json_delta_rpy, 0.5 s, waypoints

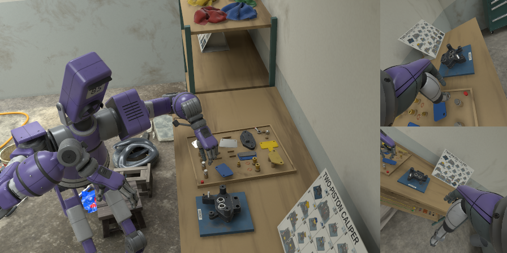R 481 -54 1089, 0 1 -100, 67 74 1, 96, tips 15 -12 123, 21 106 124, 4 106 125, -13 107 122. L 340 390 933, 5 0 -100, -100 0 -5, 10, tips 15 -28 124, 15 -62 125, 6 -44 74, -10 -40 66. Base. Camera 1479 -371 2014, -71 43 -55, 56 83 -7

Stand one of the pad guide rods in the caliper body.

{"right": {"position": {"x": 0.3, "y": -0.1, "z": -0.2}, "rotation": {"roll": -0.1, "pitch": 0.0, "yaw": 0.0}}, "left": {"position": {"x": -105.6, "y": 42.7, "z": -5.7}, "rotation": {"roll": 0.4, "pitch": -1.4, "yaw": -31.3}, "grip": 0.01, "thumb": {"thumb_x": 0.2, "thumb_y": -8.3, "thumb_z": -1.0}, "index": {"index_x": 0.6, "index_y": 5.3, "index_z": -1.2}, "middle": {"middle_x": -0.3, "middle_y": 0.6, "middle_z": -0.5}, "ring": {"ring_x": 0.0, "ring_y": 0.4, "ring_z": 0.0}}, "base": {"forward": 0.0, "left": -0.1, "turn_left": 0.0}}
